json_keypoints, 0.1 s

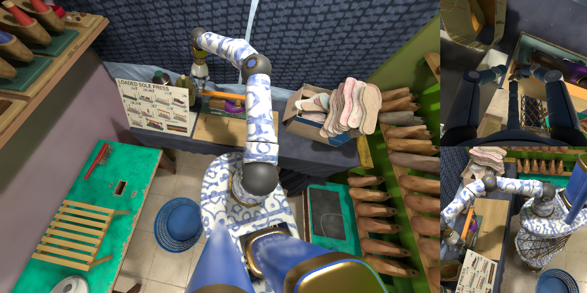R 660 78 940, -2 12 -99, -60 -80 -9, 28, tips 0 -22 147, 19 12 146, -19 10 147. Base. Head -15 66. Camera -2 136 1569, 39 -10 -91, -26 -97 0
{"arm": {"points": [662.7, 63.5, 1058.8, 674.6, 97.3, 941.8, 645.9, 59.0, 937.6], "thumb": [0.0, -22.2, 146.9], "index": [19.2, 11.7, 146.5], "middle": [-18.8, 10.4, 146.5]}, "base": [0.0, 0.0, 0.000], "head": [-0.261, 1.153]}

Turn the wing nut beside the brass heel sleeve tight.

{"arm": {"points": [666.6, 59.6, 1058.5, 686.4, 84.0, 940.2, 642.6, 64.0, 938.6], "index": [18.6, 11.7, 146.5], "middle": [-18.8, 10.6, 146.5]}, "base": [-0.1, 0.1, 0.000], "head": [-0.261, 1.151]}
